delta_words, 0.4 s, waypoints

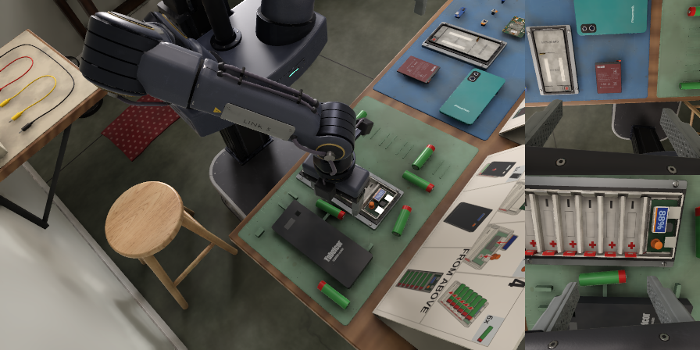R 14 681 344, 0 100 0, 80 0 -59, 76. L 258 507 695, 0 100 0, -77 0 -64, 110. Base. Camera 742, -17 84 52, 98 20 0

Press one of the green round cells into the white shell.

R left 11 down 4 ccw 1 L right 1 B500500500
